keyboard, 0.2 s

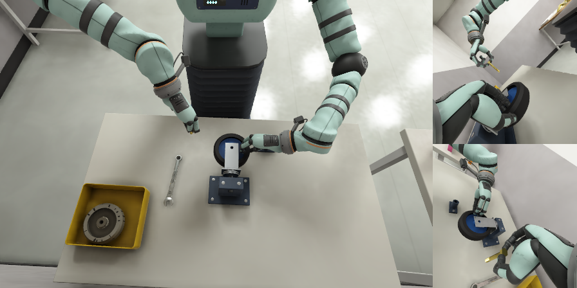R -70 535 310, 0 100 0, 57 0 -82, 3, tips 15 27 90, 16 48 92, 6 38 53. L 99 626 284, -39 92 4, 92 39 -3, 10, tips 13 -26 104, 18 -49 104, 4 -48 106. Base. Camera 720, 1 90 43, 100 -1 0

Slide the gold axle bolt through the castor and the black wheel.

R> x3 L> a1 f2 x10 thumb -2 19 8 index 1 -12 5 middle 0 -8 4
